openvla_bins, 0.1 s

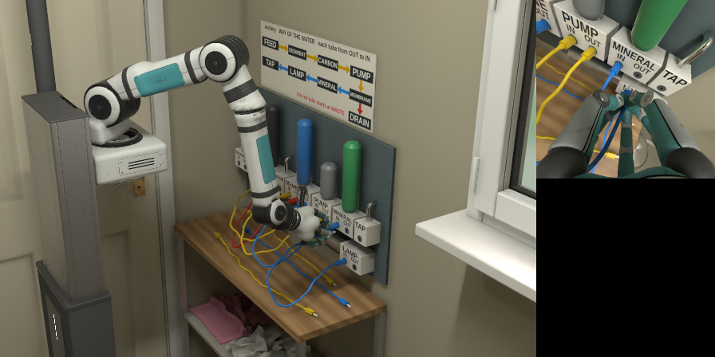R 156 152 2104, 61 27 74, 36 74 -56, 6, tips 0 -10 145, 8 -2 144, 6 8 146, -6 11 145, -11 -5 145. Base. Camera 1956, -1 -93 -38

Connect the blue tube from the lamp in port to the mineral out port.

130 128 130 130 131 129 55 128 128 128 129 127 129 129 129 129 128 129 129 127 128 129 128 128 128
